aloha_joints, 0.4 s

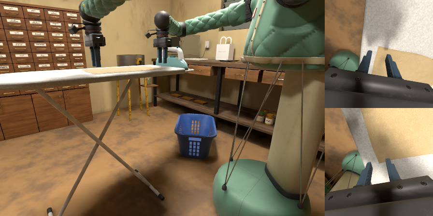R joints 80 37 -88 121 80 -91 39, 613 -45 925, 0 0 -100, 71 -71 0, 35. L joints 84 40 -89 88 85 -86 93, 874 216 924, 0 0 -100, 70 -71 0, 35. Torso joints 667. Camera 484 986 981, 12 -94 -31, -99 -12 0
[1.465, 0.699, -1.559, 1.539, 1.483, -1.507, 1.624, 0.32, 1.393, 0.645, -1.538, 2.118, 1.403, -1.583, 0.688, 0.32, 0.667]

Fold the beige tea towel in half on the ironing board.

[1.429, 0.700, -1.563, 1.537, 1.458, -1.479, 1.625, 0.32, 1.356, 0.640, -1.561, 2.108, 1.353, -1.557, 0.687, 0.32, 0.668]
